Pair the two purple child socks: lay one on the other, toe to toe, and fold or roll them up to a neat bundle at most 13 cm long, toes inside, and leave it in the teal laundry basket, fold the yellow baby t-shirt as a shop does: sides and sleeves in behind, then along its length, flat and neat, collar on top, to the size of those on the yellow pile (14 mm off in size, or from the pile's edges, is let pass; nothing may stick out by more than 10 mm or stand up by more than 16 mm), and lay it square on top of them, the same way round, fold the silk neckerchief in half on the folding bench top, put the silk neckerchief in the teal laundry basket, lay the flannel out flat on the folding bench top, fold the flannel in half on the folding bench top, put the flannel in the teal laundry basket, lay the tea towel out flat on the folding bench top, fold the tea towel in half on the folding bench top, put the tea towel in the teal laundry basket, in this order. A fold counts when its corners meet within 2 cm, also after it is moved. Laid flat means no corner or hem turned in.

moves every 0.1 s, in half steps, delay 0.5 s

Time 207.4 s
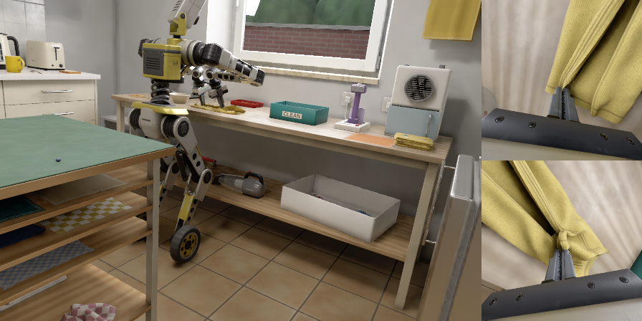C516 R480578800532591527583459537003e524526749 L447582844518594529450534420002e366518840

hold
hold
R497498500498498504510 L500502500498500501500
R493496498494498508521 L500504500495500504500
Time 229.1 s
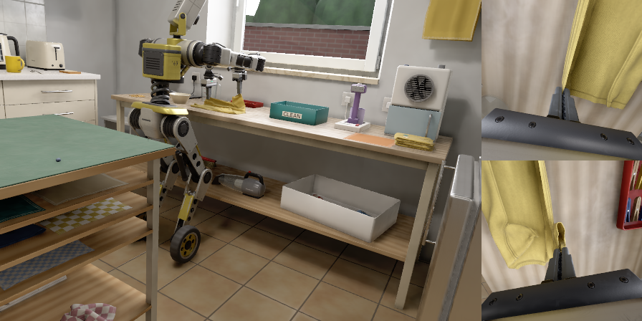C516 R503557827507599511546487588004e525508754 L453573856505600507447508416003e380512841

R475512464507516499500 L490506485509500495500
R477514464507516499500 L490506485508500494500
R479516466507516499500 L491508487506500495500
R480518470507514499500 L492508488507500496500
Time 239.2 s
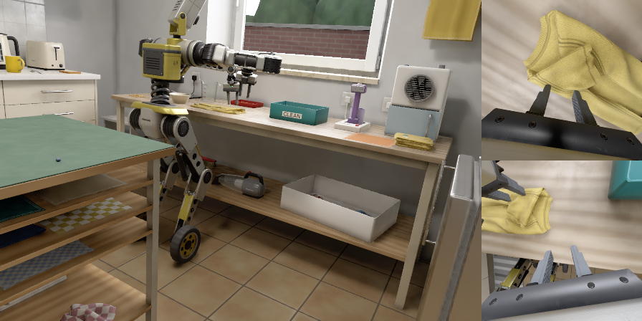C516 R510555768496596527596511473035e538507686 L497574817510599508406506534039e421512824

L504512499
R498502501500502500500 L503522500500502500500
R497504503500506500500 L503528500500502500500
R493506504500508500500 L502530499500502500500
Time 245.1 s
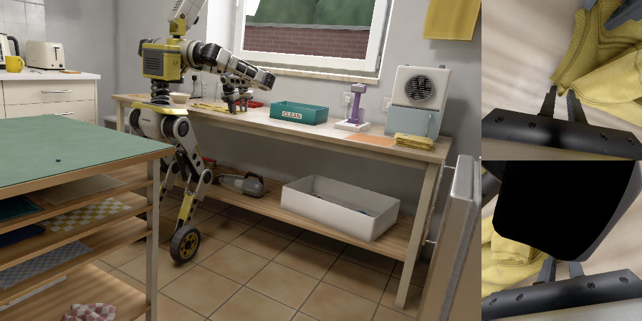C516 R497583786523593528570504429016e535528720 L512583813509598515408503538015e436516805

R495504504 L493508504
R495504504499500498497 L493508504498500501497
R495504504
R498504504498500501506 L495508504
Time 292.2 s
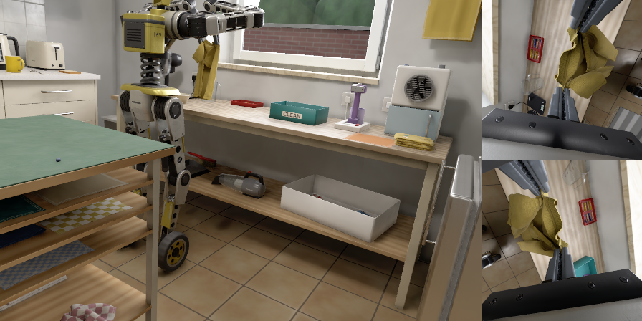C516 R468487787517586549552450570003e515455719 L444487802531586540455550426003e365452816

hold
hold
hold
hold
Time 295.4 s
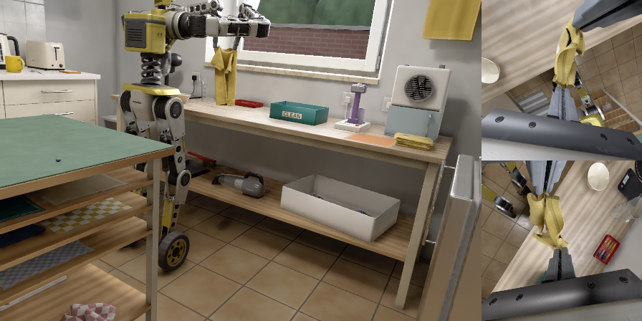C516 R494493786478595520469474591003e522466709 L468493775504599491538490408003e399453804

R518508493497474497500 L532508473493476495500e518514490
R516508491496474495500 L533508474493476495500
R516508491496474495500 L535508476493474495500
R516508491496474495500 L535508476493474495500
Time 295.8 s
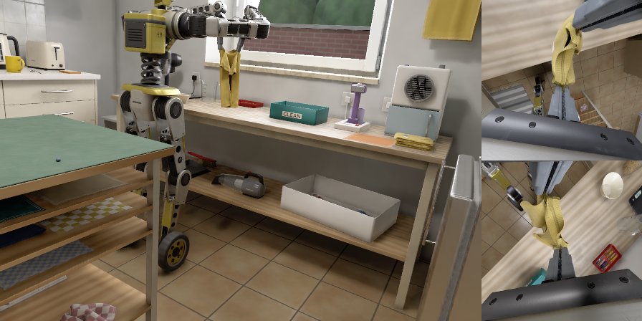C516 R498495784475596513454476585003e522467710 L474495769509598482552480417003e402455803

R515510493496476495500e496494508 L533510474495476494500
R515510493496476495500e496492508 L530508477495476494500
R513506494496478495500 L527506480495478494500
R512506495496482495500 L525506484496482495500
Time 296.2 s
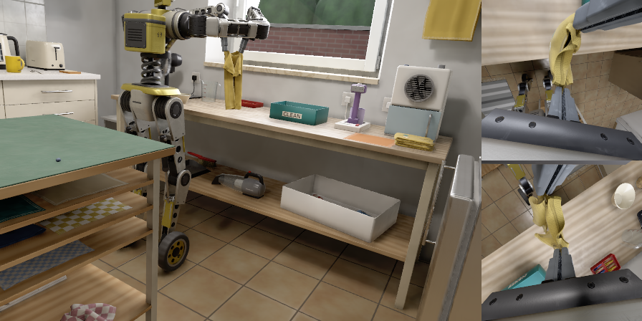C516 R502496782476597506437479575003e521467711 L481496764516597479566474429003e406457800

R509506495496484495500e499490498 L521506485496486498500
R507504496497488497500e498484501 L514504488497490497500
R503502497499494498500e500490497 L508502494497492497500
R500502500e500496497 L503502497
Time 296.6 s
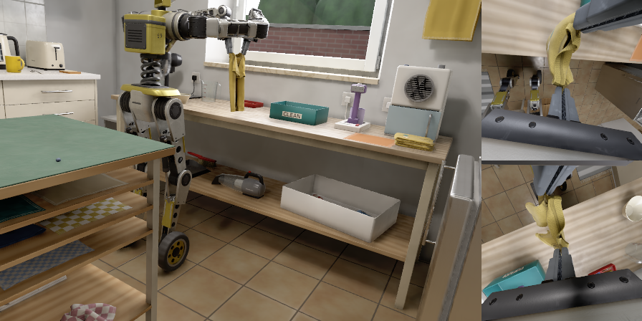C516 R505498781478598499424484563003e521467713 L488498759523595479576469443003e409459797

R500500500500498500500
hold
hold
hold
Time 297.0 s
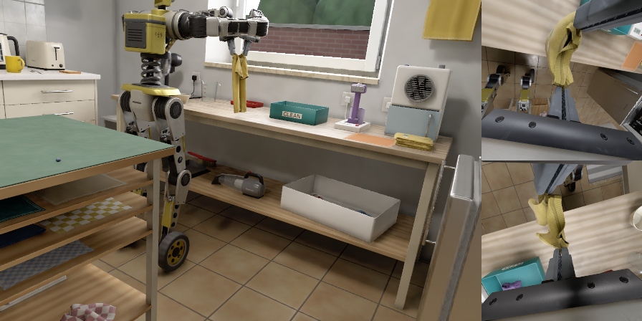C516 R506499780481598496419487557003e520465713 L491499756527594479580466450003e411459796

hold
L501500502
hold
hold
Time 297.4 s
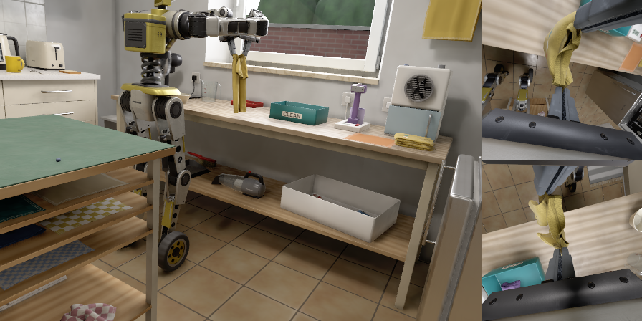C516 R506499780481598495418487556003e520464713 L491499756527594479580466451003e411459796

hold
L500498500
hold
hold
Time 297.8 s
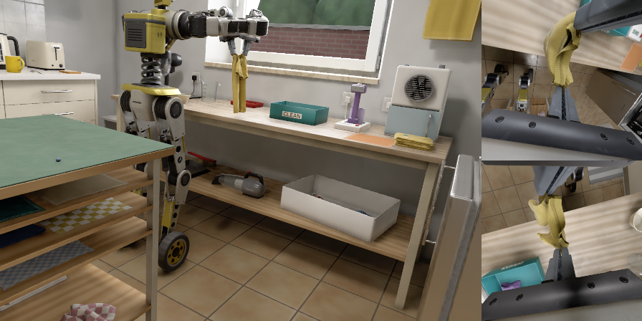C516 R506499780481598495418487556003e520464713 L491499756527594479580466450003e411459796

hold
hold
hold
hold
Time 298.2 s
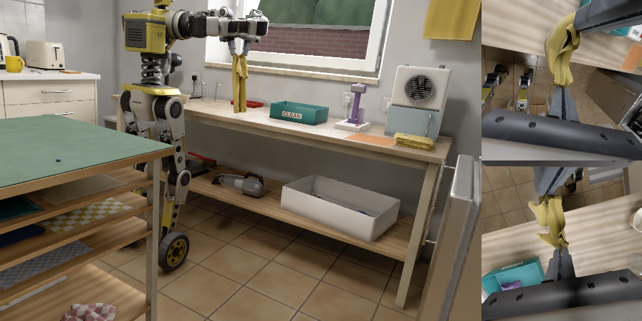C516 R506499780481598495418487556003e520464713 L491499756527594479580466450003e411459796

hold
hold
hold
hold
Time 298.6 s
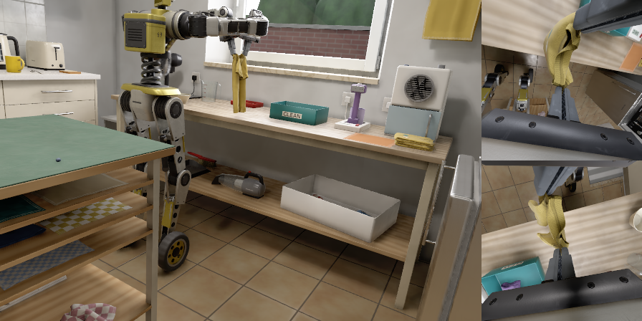C516 R506499780481598495418487556003e520464713 L491499756527594479580466450003e411459796

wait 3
R494510505 L493510504
R485520510 L485522510
R476530515 L476532515
R469536519 L470536520
R463540524502500499500 L463540524
R457544526 L455542528
R449546533502500499500 L449546533e450520537
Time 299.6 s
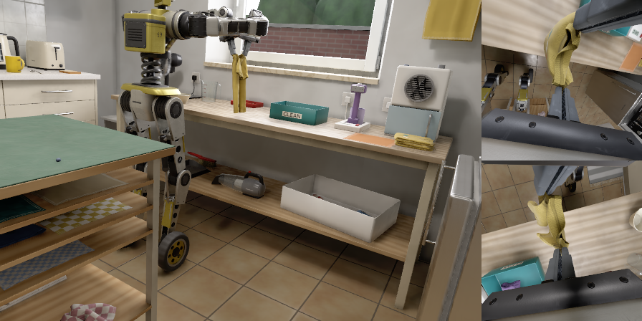C516 R505501781481598495419486556003e520465714 L490500757527594479580466450003e410460798

R442550536504500499500 L443550535e444518537
R440552538 L439554536
R439554536504500499500e477520535 L437554537
R440556538503500497500e473516539 L439556539501500502500
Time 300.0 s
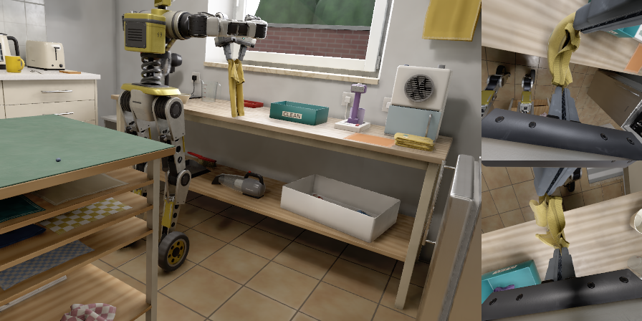C516 R498509785481598496418487556003e518469718 L483508761527594479580466450003e402465805

R440558538503500497500 L440558538503500503500
R440560538503500497500 L440560538504500507500
R440560538504500499500 L440560538505500509500
R442562536504500499500 L442564536505500509500e454514510
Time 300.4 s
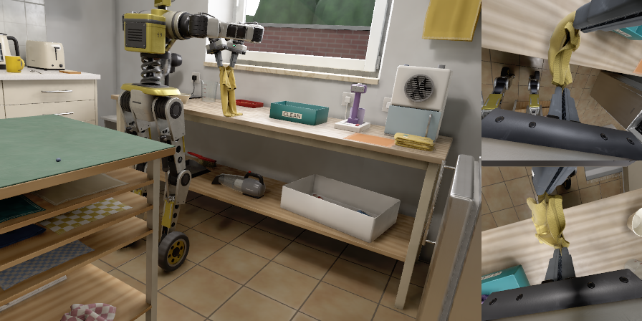C516 R486520793482598498418486556003e514474726 L471520769527594479580465451003e389470812

R443564535 L443564535505500509500e457514508
R445564534504500499500 L445564534504500507500
R446566532 L445566534504500507500
R448566534504500502500 L448566534505500506500
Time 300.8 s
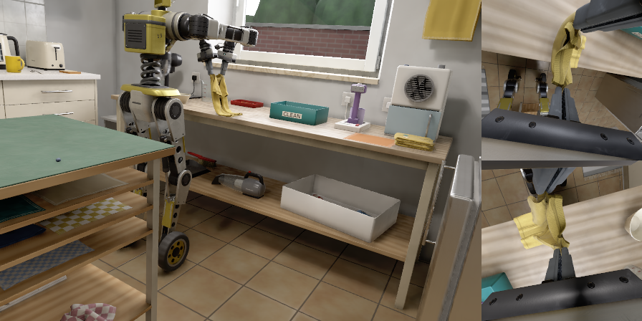C516 R473532801484599500418487556003e506480735 L458532777524595481581469450003e377477816

R449566533504500502500 L451566531505500506500
R454564529504500502500 L454564529504500507500
R457562526504500502500 L457562526504500507500
R461562525503500503500 L458562525506500508500
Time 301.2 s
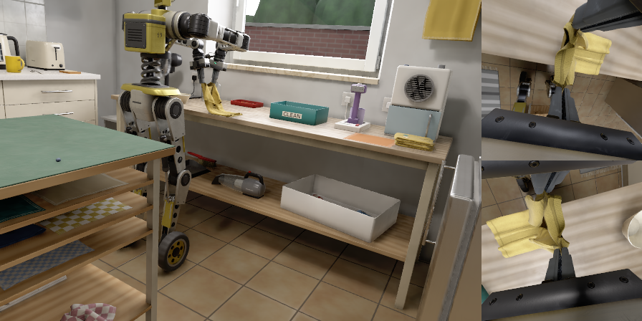C516 R461546809484599502418486556003e496486742 L446546785519597483582475449003e367481818

R463560524503500503500 L463560524506500508500e489516496
R464558523503500503500 L464560523505500509500e495514497
R467554520504500502500 L468556522505498509500
R476544515 L476542515505498506500
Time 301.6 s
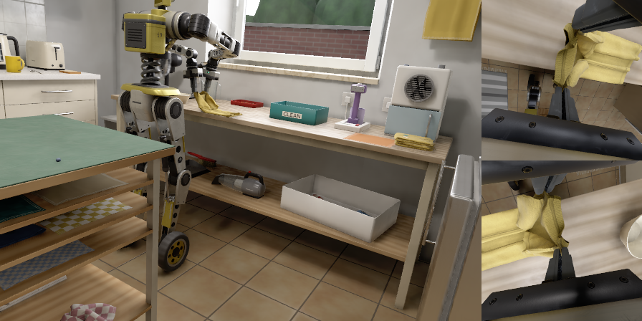C516 R450561815483598504419484556003e484494748 L435560792514598486583481448003e360486817

R483528511501500502500 L483528511504500505500
R491514505 L491514505
hold
hold
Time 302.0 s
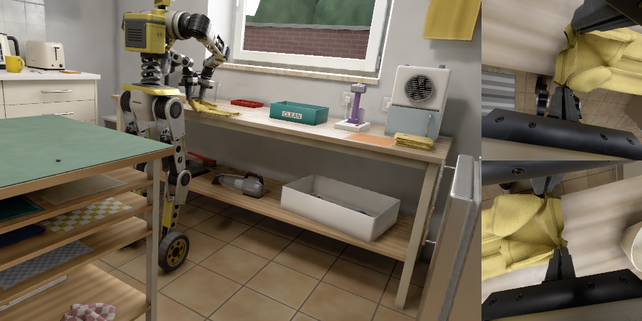C516 R442574820480598505419481556003e470500751 L427574797508599490584488447003e358490817

L500500500
R503496500 L502496499
R510478497 L510478494497500497500
R519456489499500498500 L521456488496500493500
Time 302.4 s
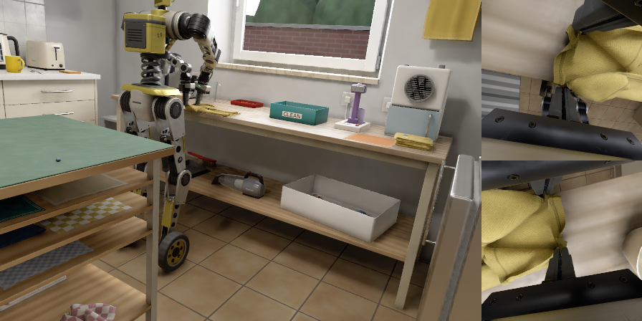C516 R439579822480598506419480555003e463502752 L424579799505600492584491447003e358492816

R531438481497500497500e577470489 L530440483494500490500
R536430477496500495500e575462489 L536430477494500490500
R539430475e571464485 L539430475495500491500
R540432474497500497500e564464483 L540432474495500494500
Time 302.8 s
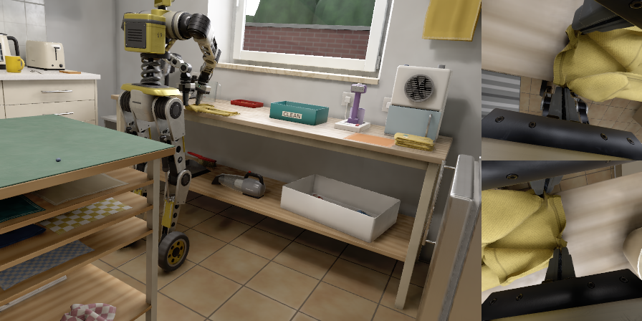C516 R439578822480598506419480555003e466501751 L424578798505600492584491447003e358491816

R545434472496500498500 L545432472495500494500
R546434471496498498500 L546434471495500494500
R549434469496498498500 L549434469495500494500e535476501
R549434469 L552434469496498493500e540470500
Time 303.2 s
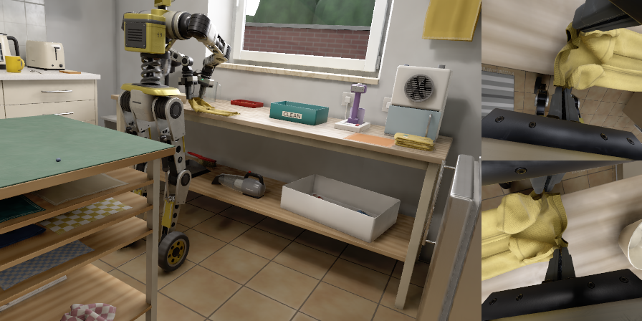C516 R446565818483598505419483556003e482494749 L431565794513598488583483448003e358486818

R551434467497500500500 L552434469498498494500
R552434466496500501500 L551434467496500495500
R552434466 L552434466496500495500
R552436466497500503500e540462466 L553436463496500495500
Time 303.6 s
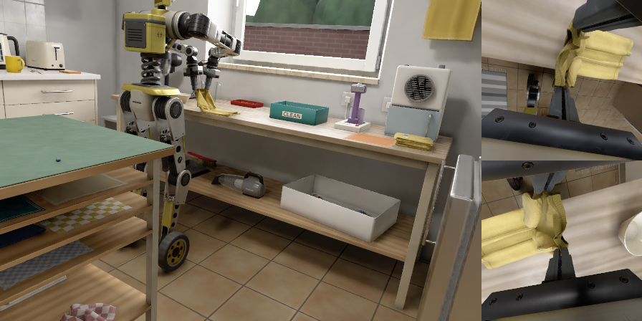C516 R456550812484599503418485556003e494487744 L441550788517597485582477448003e365481818

R553438463497500503500 L553438463498500494500
R553440463496498501500 L553440463
R548442464496498501500 L551442464499500498500
R547444466 L548444464
